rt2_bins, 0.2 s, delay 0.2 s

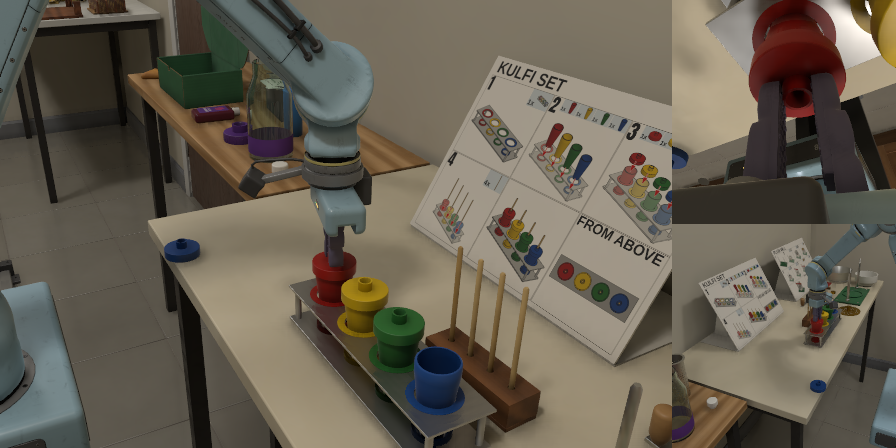R 486 -121 113, 1 0 -100, -27 -96 0, 15. Camera 155 -761 496, 42 80 -44, 89 -46 1

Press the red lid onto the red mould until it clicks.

0 128 128 122 128 128 128 219
